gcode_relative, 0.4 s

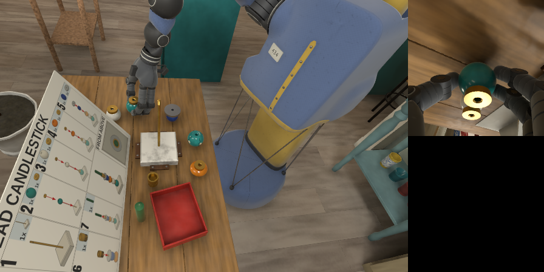R 663 -176 42, 34 0 -94, 1 100 0, 46, tips 0 -34 176, 15 34 178, -15 34 178. Camera 862 399 663, -44 -44 -79, -82 54 16

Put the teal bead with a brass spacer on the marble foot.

G91 G1 X-1.0 Y35.2 Z71.8 A0.0 B0.0 C0.0 S31.2
